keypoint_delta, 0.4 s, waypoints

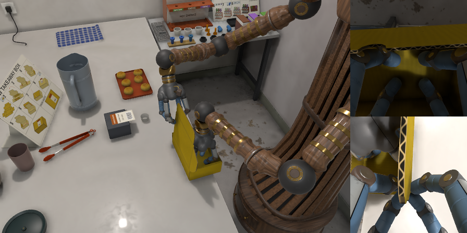R -1 925 925, 16 84 -51, -90 34 28, 12, tips 0 -16 171, 12 3 169, -4 15 169, -11 -1 167. L 105 1068 828, -3 100 -5, 88 0 -48, 47, tips 0 34 176, 31 1 175, -1 -32 176, -38 1 178. Base. Camera 1836, 0 69 72, 100 0 0

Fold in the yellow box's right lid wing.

R499498495491503502512495495t500509494i486496490m504485490r510501493 L502514500508501496486499508t500506503i508500504m501493503r499499500 B500500500
